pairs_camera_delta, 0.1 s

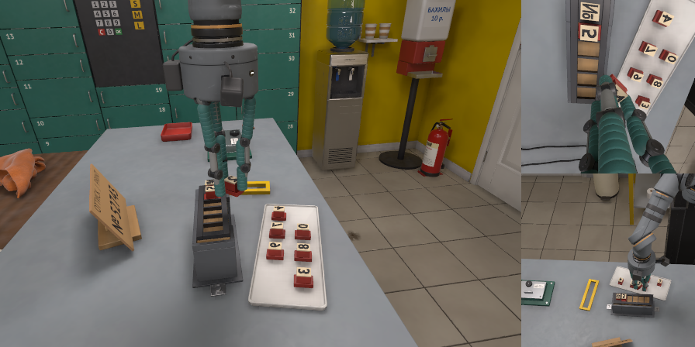R -50 13 497, 2 89 46, 54 -40 74, 26. Camera 1265, -2 -89 -45

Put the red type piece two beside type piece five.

position x=-16 y=-6 z=+12 rotation rx=-0.6 ry=-21.0 rz=-10.6 grip=-6
